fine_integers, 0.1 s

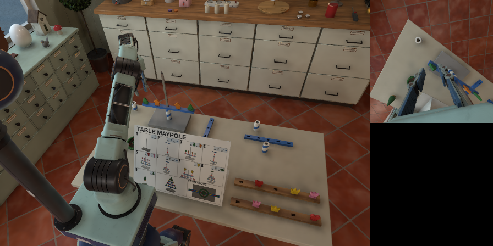R 653 206 202, -4 -5 -100, 77 -63 0, 40. Base. Camera -293 -397 1065, 64 25 -72, 29 -95 -8
65254,20553,20238,28129,13294,-891,4021,0,0,0

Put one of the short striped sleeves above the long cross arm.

66054,22021,19650,29338,11288,96,4306,1,-25,-1
